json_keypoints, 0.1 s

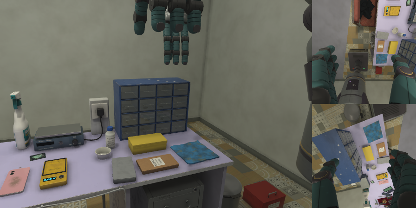R 490 -553 1195, -2 0 -100, 31 95 0, 192, tips 0 -111 233, 37 109 235, 0 109 235, -37 109 235. L 738 -149 1300, 0 0 -100, 0 -100 0, 202, tips 0 120 232, 37 -117 234, 0 -117 234, -37 -117 234. Camera 925 339 1257, -36 -89 -29, -93 37 3
{"right": {"points": [491.9, -553.8, 1314.6, 456.6, -653.9, 1194.8, 522.6, -452.7, 1194.4], "thumb": [0.0, -110.8, 233.5], "index": [36.8, 109.3, 235.3], "middle": [0.0, 109.3, 235.3], "ring": [-36.8, 109.3, 235.3]}, "left": {"points": [738.3, -149.1, 1420.1, 738.1, -259.7, 1299.9, 738.4, -38.0, 1300.3], "thumb": [0.0, 119.6, 231.8], "index": [36.8, -116.9, 234.5], "middle": [0.0, -116.9, 234.5], "ring": [-36.8, -116.9, 234.5]}}

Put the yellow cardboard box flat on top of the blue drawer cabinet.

{"right": {"points": [513.5, -542.2, 1272.5, 464.4, -635.0, 1152.4, 562.0, -448.6, 1152.7], "thumb": [0.0, -108.8, 233.5], "index": [36.9, 108.3, 235.3], "middle": [0.0, 108.3, 235.3], "ring": [-36.9, 108.3, 235.3]}, "left": {"points": [738.2, -148.6, 1420.3, 738.0, -259.3, 1300.2, 738.2, -37.6, 1300.4]}}
